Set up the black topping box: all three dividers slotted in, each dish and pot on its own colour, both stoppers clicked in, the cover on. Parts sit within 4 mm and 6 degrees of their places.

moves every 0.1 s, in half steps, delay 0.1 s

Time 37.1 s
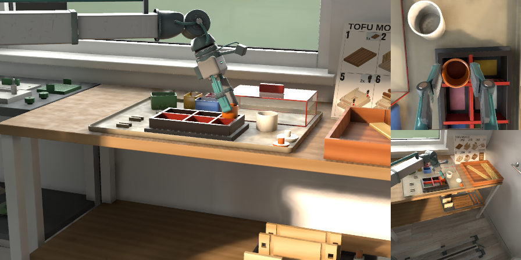C515 R522599669540590484464500407042e475548671

R500514500
R500512500
R500508500
hold
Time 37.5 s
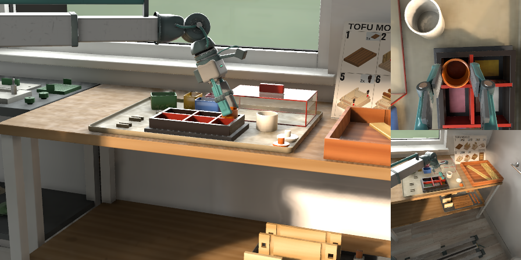C515 R522601669540590484464500407042e475550671

hold
R500502500500500500513
hold
hold
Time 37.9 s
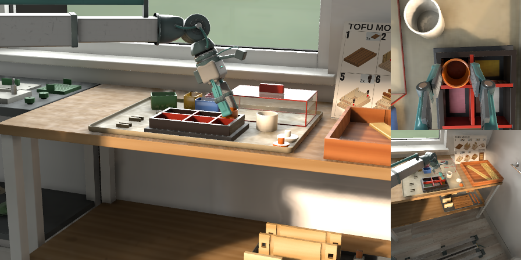C515 R522602669540590484464500407050e475550671

hold
R500496500
R500486500
R504470502500498500500
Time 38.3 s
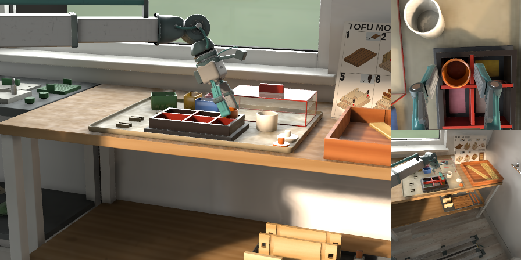C515 R522601669540590484464500407055e475549671

R514446503500496500500
R532434503500490500522
R555436505500484502500
R575452509500478502500
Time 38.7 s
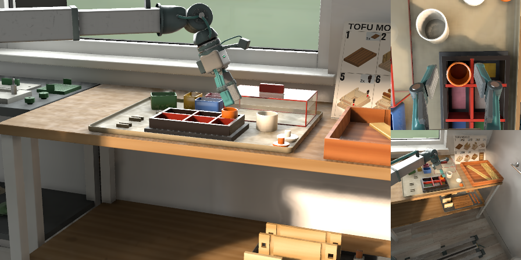C515 R526592669541590486468500405058e478541671

R596472513500472500500
R600490514500470500500
R592506513500474500500
R571520509500480500500
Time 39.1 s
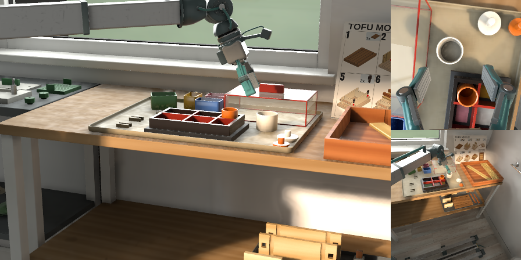C515 R542589672542591493484499401077e493538670

R547540505500486498500
R524548502
R510544501
R504530500
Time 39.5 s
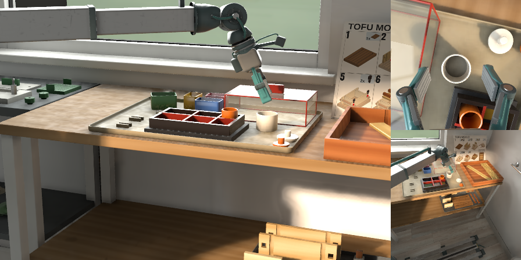C515 R547596672543590495489499401077e498544669

R500518500
hold
hold
hold
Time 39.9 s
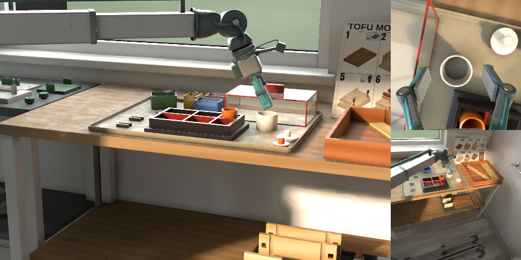C515 R547598672543590495489500401077e498546669

hold
R500506500
R500516500
R500530500
R500540500
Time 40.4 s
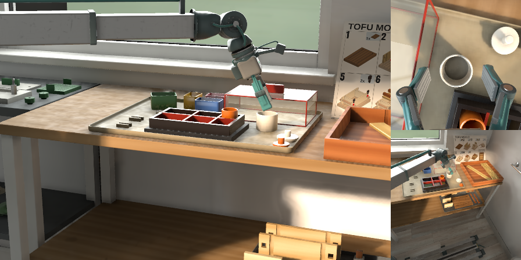C515 R547600672543590495489499401077e498548669

R500538500
R500530500502500500473
R500518500
R500510500
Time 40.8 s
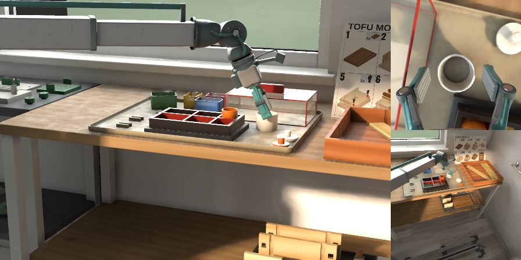C515 R547605672543590495489500401072e498553669

hold
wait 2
R500500500
R500490500500500500492
R500476500
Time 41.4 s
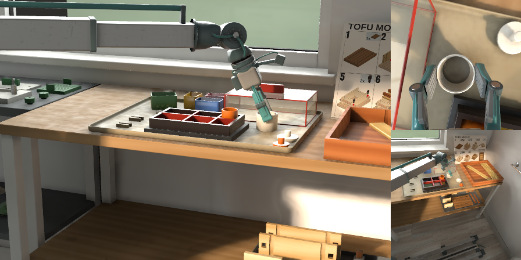C515 R547606672543590495489500401056e498553669

R496450498
R488428497
R467412491
R444408485
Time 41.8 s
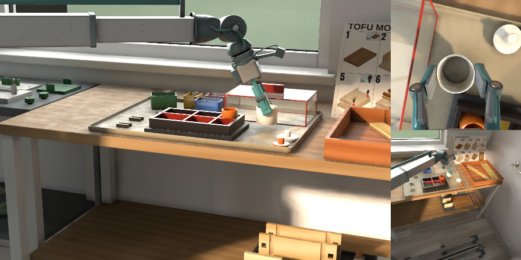C515 R546598672543590495489500401056e496544669

R411424477
R387446471
R364470465
R356486462
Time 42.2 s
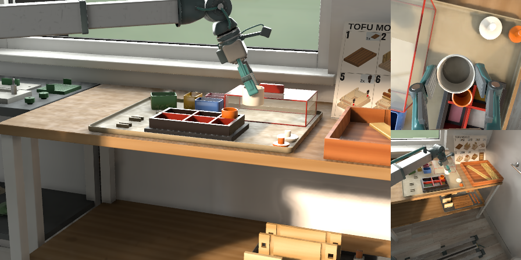C515 R532586668543590495489500401056e480536665

R360500464
R374514468
R401534476
R428548481
